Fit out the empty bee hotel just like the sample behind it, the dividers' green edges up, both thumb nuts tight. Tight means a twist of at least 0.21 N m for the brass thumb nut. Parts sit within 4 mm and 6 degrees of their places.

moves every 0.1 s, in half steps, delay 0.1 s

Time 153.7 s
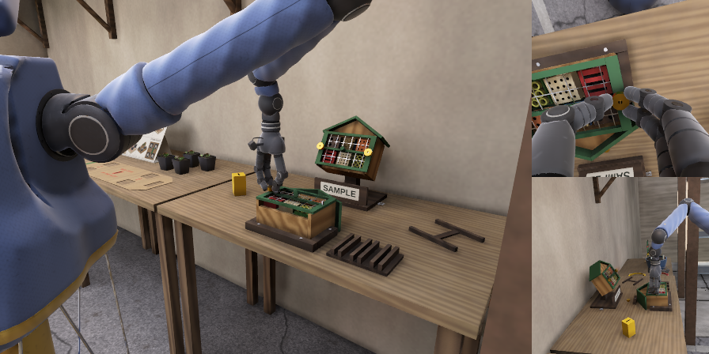C516 R504587522500600501456499590014t500478676i515515678m485514678e535461425

R498496498500596500500
R498496498500598500500
R498496500500598500500t500512496e507510497
R498494500500584500500t500506498i500495498m500495498
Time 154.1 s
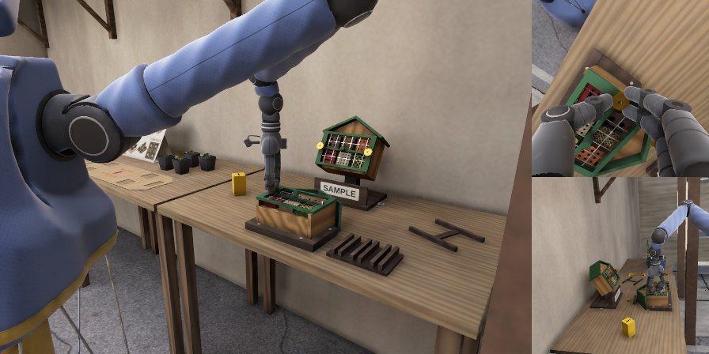C516 R504587522500600501518499598014t500478676i515515678m485514678e536464425

R498496498500568500500t500500499i500501500m500501500
R498496498500546500500t500499500i500502500m500502500
R498494498500524500500t500498500i500503500m500503500
R496494499500500500500t500497500i500503500m500504500
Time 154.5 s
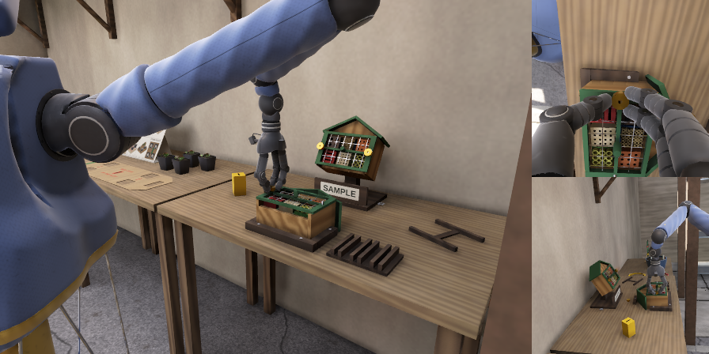C516 R504587522500600501564499577018t500476676i515516678m485516678e537465424

R496496499500478498500t500493500i500511500m500510500
R498496500500450498500t500494500m500510500
R498496498500424500500t500498500i500507500
R496496497500408500500t500501500e494490497
